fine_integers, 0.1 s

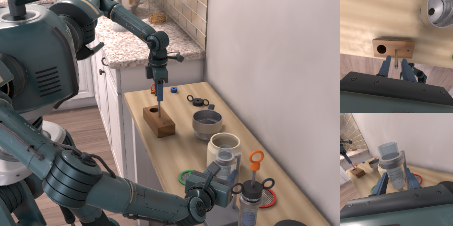R 544 54 164, 18 97 -14, 98 -18 0, 46. L 217 447 139, 0 -1 -100, 52 -85 1, 30. Base. Camera 687 -806 847, -28 82 -51, 95 32 0
54366,5381,16405,-14481,-12168,-12643,4626,21706,44717,13881,30171,8449,14,2998,0,0,0

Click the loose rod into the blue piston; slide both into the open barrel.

54323,5381,16371,-14465,-12170,-12627,4626,21717,44618,13181,30161,8450,38,2998,-28,11,4
